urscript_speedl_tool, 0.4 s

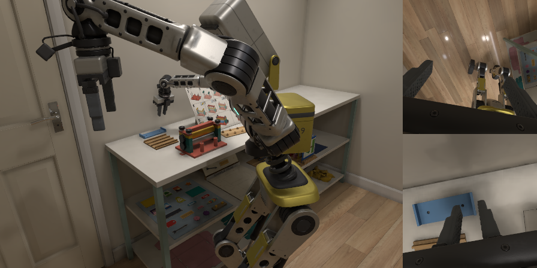R -253 511 1590, -24 93 27, 75 0 66, 26. L -208 180 568, 0 100 0, -10 0 99, 110. Base. Camera 622, -2 38 93, 100 5 0

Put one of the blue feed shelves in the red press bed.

speedl(in_tool([-0.053, -0.002, 0.126, 0.02, -0.01, 0.03]), a=5) # right
rq_move(195) # right
speedl(in_tool([0.000, 0.000, 0.000, 0.00, 0.00, 0.00]), a=5) # left
rq_move(0) # left
set_base([0.000, 0.000, 0.000])
